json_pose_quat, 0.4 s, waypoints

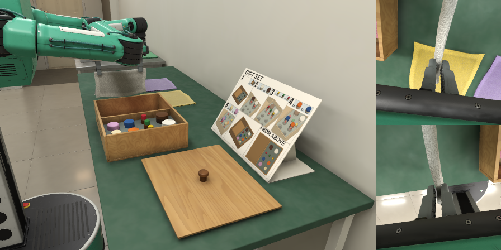R 384 143 198, 1 1 -100, 2 -100 -1, 10. L 583 142 198, -1 1 -100, -1 100 1, 9. Base. Camera 281 -1250 544, 34 84 -42, 93 -37 1
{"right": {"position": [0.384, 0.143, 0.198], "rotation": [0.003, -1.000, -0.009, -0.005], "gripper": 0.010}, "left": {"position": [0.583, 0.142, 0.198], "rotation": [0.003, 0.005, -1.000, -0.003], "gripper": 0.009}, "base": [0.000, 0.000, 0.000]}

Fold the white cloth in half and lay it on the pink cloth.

{"right": {"rotation": [0.002, -1.000, -0.009, -0.004], "gripper": 0.005}, "left": {"position": [0.584, 0.141, 0.198], "gripper": 0.005}, "base": [0.004, -0.034, 0.000]}
